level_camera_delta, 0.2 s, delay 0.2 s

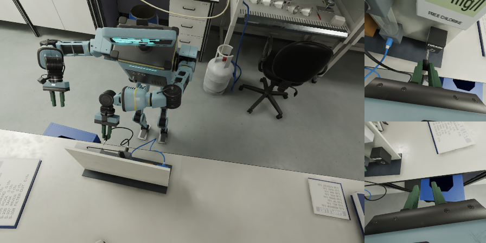R -569 922 626, -1 76 -65, -100 1 2, 32. L -304 972 476, -10 80 -59, -99 -1 16, 15. Base. Camera 1123, 8 85 52, 100 -10 0

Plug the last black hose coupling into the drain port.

R500501500500500500500 L477545493499502500485 B500500500
